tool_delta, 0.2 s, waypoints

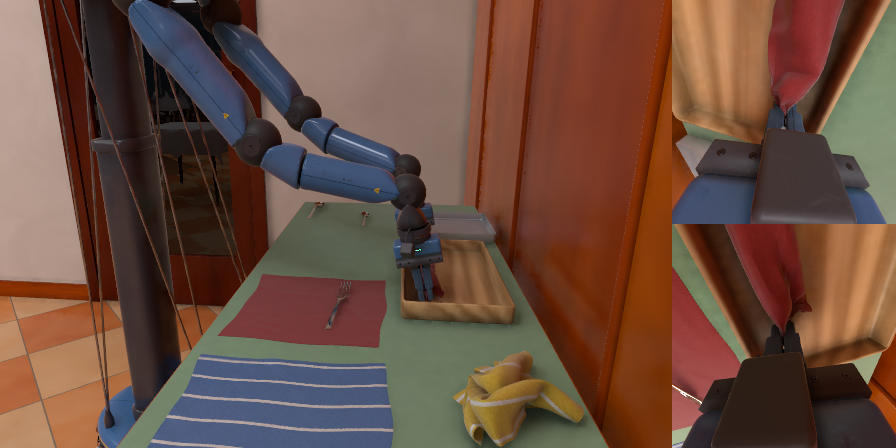R 187 443 950, 20 98 -3, 97 -21 -13, 7. L 219 444 1206, 20 98 -3, -97 21 12, 7. Base. Camera 468, 0 29 96, 100 1 0

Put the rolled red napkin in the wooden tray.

R500500500500500500498 L500501500500500500497 B500500500
